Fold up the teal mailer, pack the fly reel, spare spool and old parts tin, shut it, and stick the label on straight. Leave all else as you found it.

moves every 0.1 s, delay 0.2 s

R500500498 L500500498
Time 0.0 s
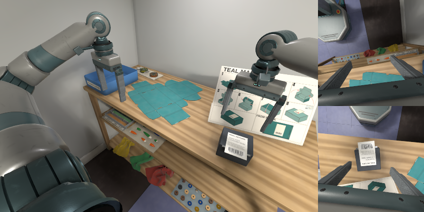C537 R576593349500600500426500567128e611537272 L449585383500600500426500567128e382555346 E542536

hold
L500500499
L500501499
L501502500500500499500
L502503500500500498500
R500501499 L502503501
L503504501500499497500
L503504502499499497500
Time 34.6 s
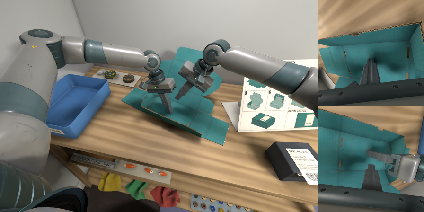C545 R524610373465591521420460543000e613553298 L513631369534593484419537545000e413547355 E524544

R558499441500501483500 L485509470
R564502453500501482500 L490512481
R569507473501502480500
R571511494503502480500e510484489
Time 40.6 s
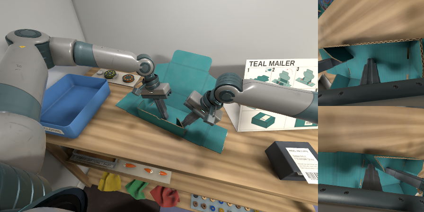C545 R521626345462590521421457544000e623565290 L508630360534593483419538545000e407546353 E524544

R516444515497500494500e487453512 Le496508499
R528438507495499491500
R547449494494497487500
R566469480492494483500
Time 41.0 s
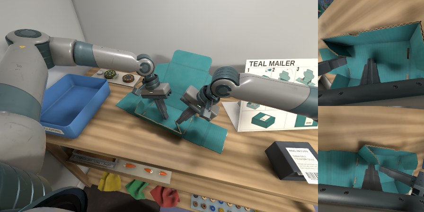C545 R522616348465591520420459544000e622555292 L508631360534593483419538545000e407547353 E524544

R579487469491493481500
R585500463490492479500e519475481
R587509461489491479500e518480481
R585519462487490479500
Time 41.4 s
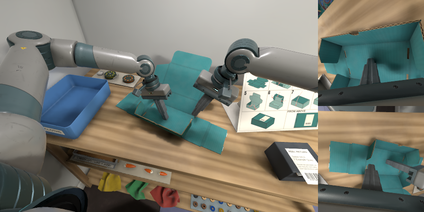C545 R538607345478597513413474543000e626546288 L508632360534593483419538545000e407547353 E524544

R579534463484489479500
R564540468484490482500
R542532478488493488500
hold
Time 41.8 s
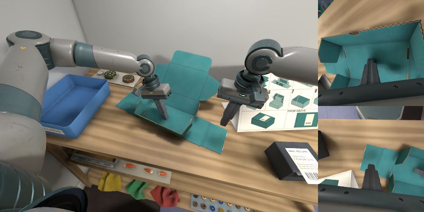C545 R566612332501600497406502534000e635543280 L508631360534593484419538545000e407547354 E524544

hold
hold
hold
hold
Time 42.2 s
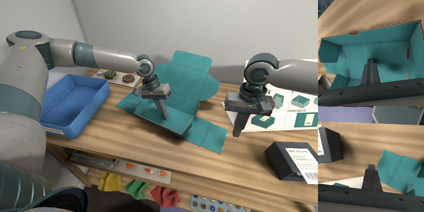C545 R573618328509599489405512529000e635544280 L508631360534593483419538545000e407547353 E524544

hold
R501502500
R501502501
R501503501
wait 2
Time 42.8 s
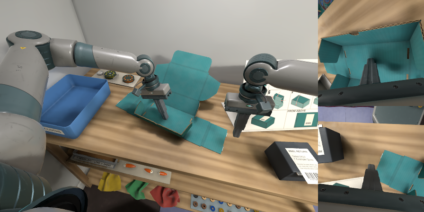C545 R574618328509599489405512529000e635545280 L508631360534593483419538545000e407547353 E524544

hold
R499518498
R497534497500501500500
R496542497
R497537498
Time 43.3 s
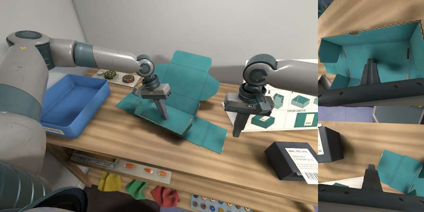C545 R574620328509599489405512529000e635547281 L508631360534593483419538545000e407547353 E524544

R497526499e488512512
R497517501
R493510504
R489505506501500499500
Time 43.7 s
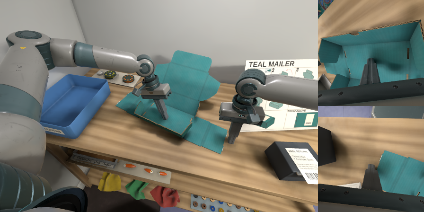C545 R572631328509599489405512530000e633552282 L508631360534593483419538545000e407547353 E524544

R488501507509500495500
R489497505519502490500
R491496503531510488500
R491495502539518491500
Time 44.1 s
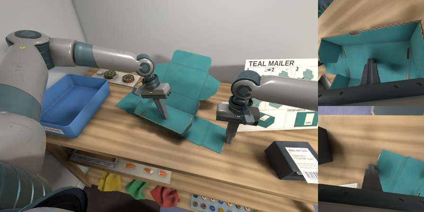C545 R570631329513599492406515531000e631550285 L508630360534593484419537545000e406547354 E524544

R491495502535521502500
R492496502528519513500
R493496503520516522500
R493497503515513527500
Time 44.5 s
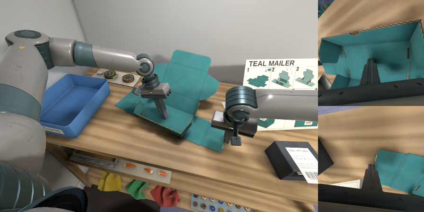C545 R569630330524594524414509551000e634550282 L507630360533593483419537545000e407547354 E524544

R491493504509508533500e537519454
R488489506504501537500
R484481509499497536500
R481476511496495531500
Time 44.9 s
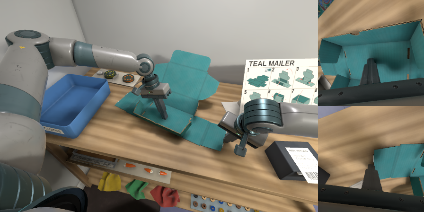C545 R568629330503594535424479561000e646557267 L507631361533593483418537545000e406547354 E524544

R476475514495494524500
R473477516495494520500
R472481517497493516500
R472485517500492515500
